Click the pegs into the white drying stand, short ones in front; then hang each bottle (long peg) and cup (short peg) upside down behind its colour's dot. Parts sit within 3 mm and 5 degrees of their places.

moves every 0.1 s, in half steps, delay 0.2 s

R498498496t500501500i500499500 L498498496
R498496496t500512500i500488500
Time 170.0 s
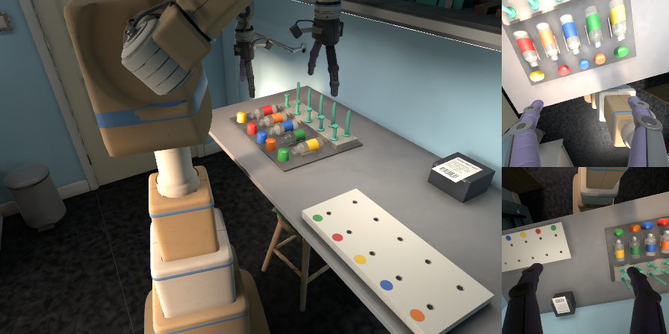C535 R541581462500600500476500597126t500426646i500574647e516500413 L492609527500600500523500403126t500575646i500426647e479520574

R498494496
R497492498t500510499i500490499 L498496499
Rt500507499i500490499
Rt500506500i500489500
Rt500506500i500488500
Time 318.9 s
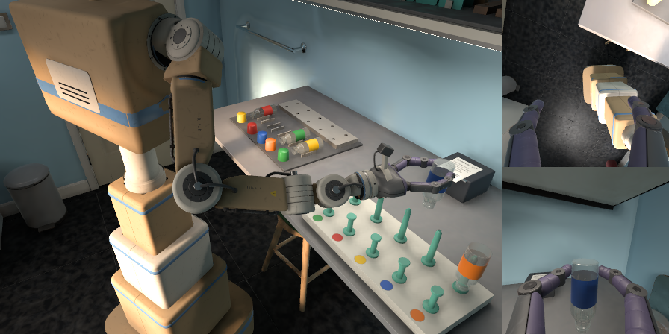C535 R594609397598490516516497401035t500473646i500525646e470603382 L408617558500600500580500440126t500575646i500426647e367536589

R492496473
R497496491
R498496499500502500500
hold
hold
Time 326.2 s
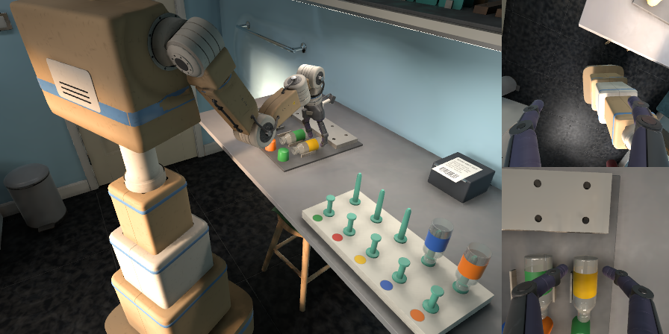C535 R550656514515599508545500411053t500465646i500534646e497613459 L408617558500600500580500440126t500575646i500426647e367536589

Rt500504500i500495500
Rt500504500i500495500
Rt500504500i500495500
Rt500500501i500499500
Rt500504499i500493498
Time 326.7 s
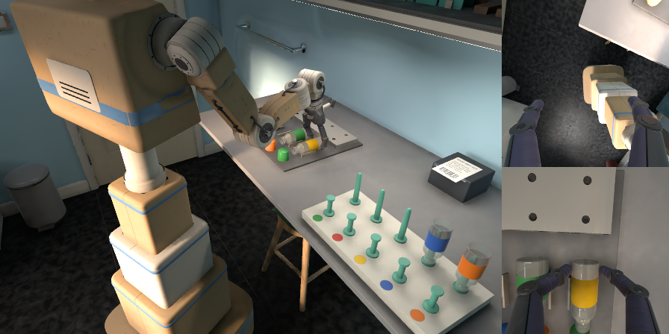C535 R551658514515598508546500411039t500472646i500528647e497613459 L407617558500600500580500440126t500575646i500426647e367536589

Rt500509497i500486496
R499498497t500513496i500482495
Ri500483495
R499498497t500512497i500482495
hold
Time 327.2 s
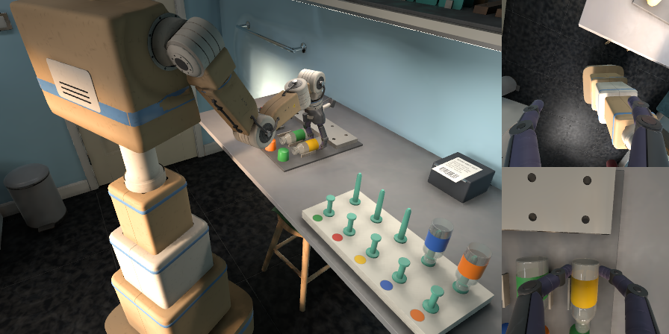C535 R551658514515598508546500411036t500473646i500526646e497613459 L408617558500600500580500440126t500575646i500426647e367536589

hold
R501478491501500498500
R507458483502502494500
R523444462506504485500
R539438442508504474500
R549442424511504466500
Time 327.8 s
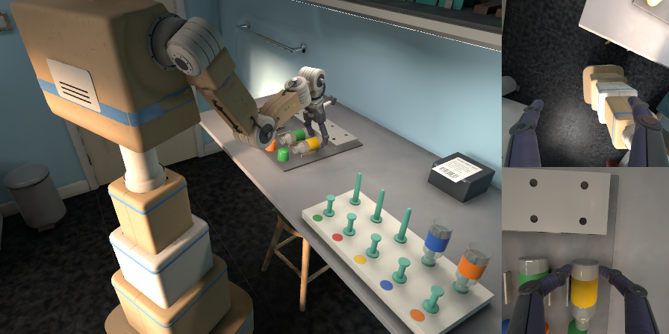C535 R552655512517598509546500411035t500473646i500525646e497614458 L408617558500600500580500440126t500575646i500426647e367536589

R555450416512506465500
R558458414513506463500
R560464412511506462500
R558466414513506460500
R556466415513506460500
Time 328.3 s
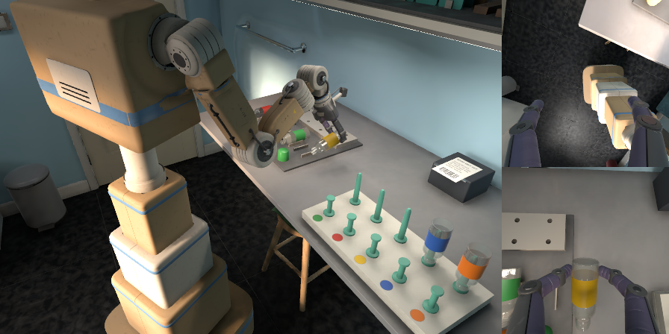C535 R565641494544589516541496409035t500473646i500525646e496618440 L408617558500600500580500440126t500575646i500426647e367536589

R554464413511506462500e466506436
R553462411511506462500e461504447
R552460412511506462500
R552456409513506460500
R549452407513506460500
